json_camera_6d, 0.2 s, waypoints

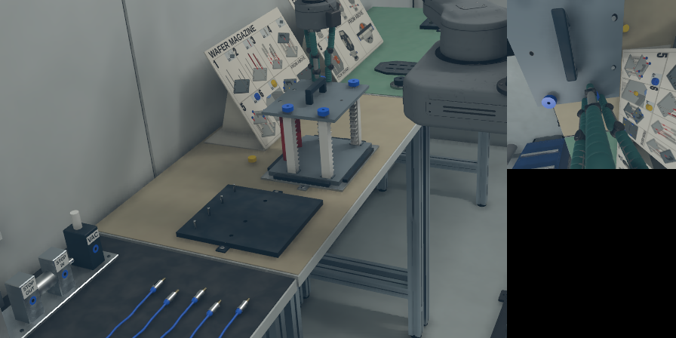R 168 -230 1897, 10 89 45, -98 16 -9, 25. Base. Camera 841, -10 -89 -45
{"arm": {"position": [0.168, -0.230, 1.897], "rotation": [0.153, 0.431, -0.889, -0.983, 0.161, -0.091], "gripper": 0.025}, "base": [0.000, 0.000, 0.000]}

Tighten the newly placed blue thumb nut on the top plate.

{"arm": {"position": [0.168, -0.229, 1.896], "rotation": [0.152, 0.431, -0.890, -0.983, 0.161, -0.090], "gripper": 0.000}, "base": [0.000, 0.000, 0.000]}
